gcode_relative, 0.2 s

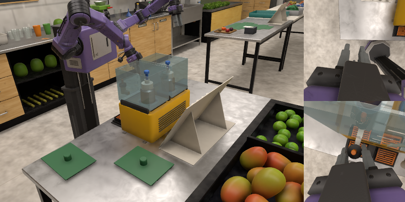R 416 -27 228, 48 9 -87, 18 -98 0, 37. L 474 428 427, 27 -12 -96, -40 -92 0, 26. Base. Camera 1039 -1213 718, -39 80 -45, 91 42 -4

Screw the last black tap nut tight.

T1 G91 G1 X0.2 Y0.3 Z-0.1 A0.2 B-0.1 C-19.5 S0.0
